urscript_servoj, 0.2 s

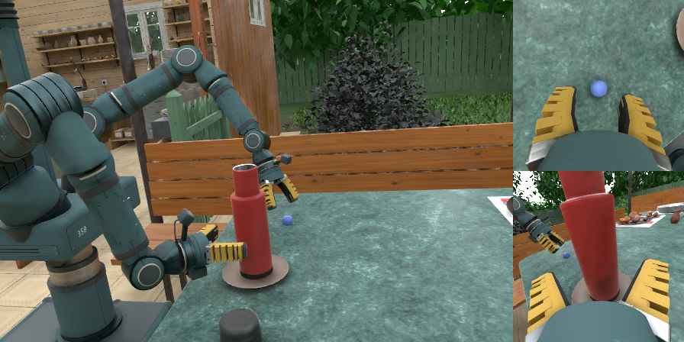R joints 22 56 -5 112 109 72 -1, 585 -169 108, 70 71 -5, 71 -70 0, 87. L joints 18 52 13 96 -20 12 140, 643 167 62, 36 -34 -87, -68 -73 0, 57. Torso joints 99. Camera 848 -947 496, -23 93 -28, 97 21 -10
servoj([0.3883, 0.9816, -0.0806, 1.9467, 1.8998, 1.2611, -0.0172]) # right
rq_move(1) # right
servoj([0.3165, 0.9120, 0.2193, 1.6819, -0.3523, 0.2089, 2.4467]) # left
rq_move(88) # left
set_torso([0.099])

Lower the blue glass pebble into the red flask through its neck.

servoj([0.3601, 1.0013, -0.0589, 1.9137, 1.9337, 1.2313, -0.0100]) # right
servoj([0.2943, 0.9684, 0.2016, 1.6360, -0.3474, 0.1943, 2.4472]) # left
rq_move(92) # left
